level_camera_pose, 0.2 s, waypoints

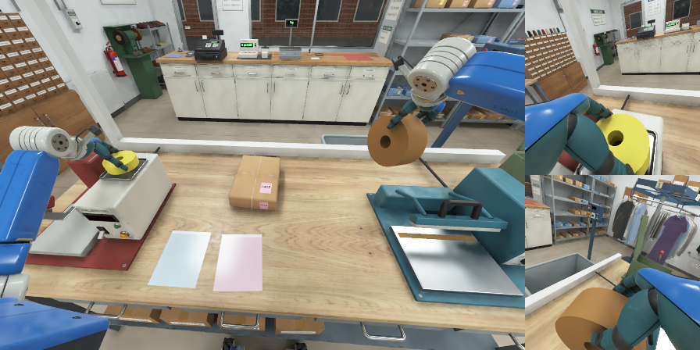R 409 257 506, -9 90 42, 98 0 20, 54, tips 15 12 125, 21 80 125, 4 81 126. L -494 397 518, 34 88 32, 66 1 -75, 94, tips 15 9 124, 21 -102 125, 4 -99 126. Base. Head 3 42. Camera 645, 0 67 74, 100 0 0
R602564376491590542598500520054t500500500i500500500m500500500 L376599380534588532566501425094t500500500i500500500m500500500 B500500500 E500500

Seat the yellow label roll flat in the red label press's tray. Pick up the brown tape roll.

R602564376491590542598500520039t504540489i499474495m500485497 L376602379534588532566501425079t502456501i499525503m500514499
